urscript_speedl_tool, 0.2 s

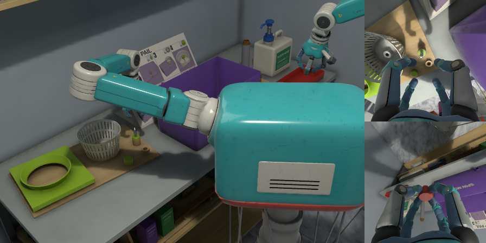R 408 652 1278, -9 96 27, -89 -20 41, 21, tips 0 -17 123, 18 0 123, 0 17 122, -16 0 122. L -221 797 1281, 0 100 0, 56 0 83, 50, tips 0 32 123, 32 0 123, 0 -32 123, -31 0 123. Base. Camera 961, -3 55 83, 100 5 0

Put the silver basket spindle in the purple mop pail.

speedl(in_tool([0.000, 0.000, 0.000, 0.00, 0.00, 0.00]), a=5) # right
rq_move(242) # right
set_thumb([0.000, 0.005, -0.005]) # right
set_index([0.000, 0.000, 0.000]) # right
set_middle([0.000, 0.000, 0.000]) # right
set_ring([0.000, 0.000, 0.000]) # right
speedl(in_tool([0.034, -0.020, 0.132, 0.00, 0.00, -0.05]), a=5) # left
rq_move(153) # left
set_thumb([0.000, 0.000, 0.000]) # left
set_index([0.000, 0.000, 0.000]) # left
set_middle([0.000, 0.000, 0.000]) # left
set_ring([0.000, 0.000, 0.000]) # left
set_base([0.000, 0.000, 0.00])
